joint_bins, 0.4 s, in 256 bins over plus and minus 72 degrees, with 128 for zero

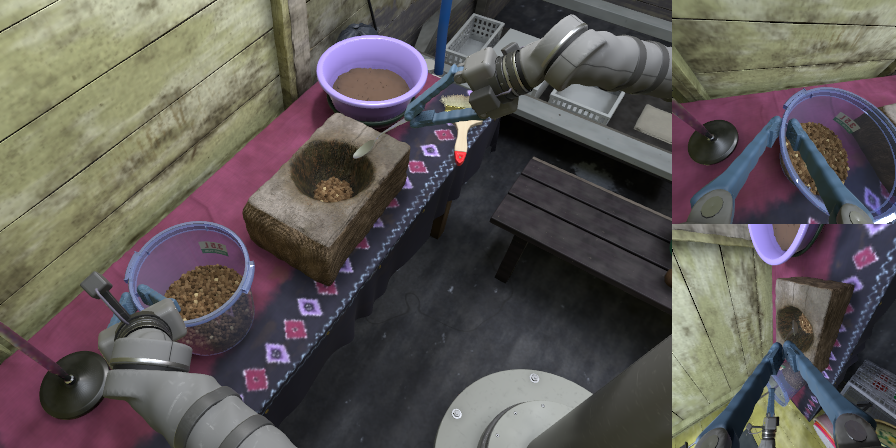R joints 7 35 -29 125 33 -77 -38, 535 -180 262, 75 19 -63, -61 -16 -77, 1. L joints 38 28 -33 54 -120 40 -48, 763 297 159, 70 -35 -61, -45 -89 0, 9. Camera 306 434 850, 31 -49 -81, -85 -52 -2

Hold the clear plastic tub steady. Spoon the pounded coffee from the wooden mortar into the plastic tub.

134 123 127 125 136 119 127 0 128 128 128 128 128 128 128 0
